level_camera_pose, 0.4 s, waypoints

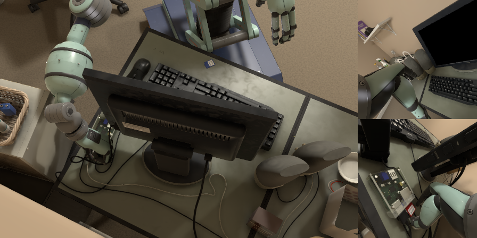R -260 1220 335, -20 92 -35, 98 16 -14, 18, tips 15 24 124, 15 70 125, 6 44 74, -10 40 66. L 210 911 604, 0 100 0, -33 0 94, 96, tips 15 12 123, 21 -106 124, 4 -106 125, -13 -107 122. Camera 1240, -2 94 35, 100 2 0
R435805334480592465598516486018t500500500i500500500m500500500r500500500 L553728401500600500467500594096t500500500i500500500m500500500r500500500

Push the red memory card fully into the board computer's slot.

R436805334480592465598516486018m500500501r501500500
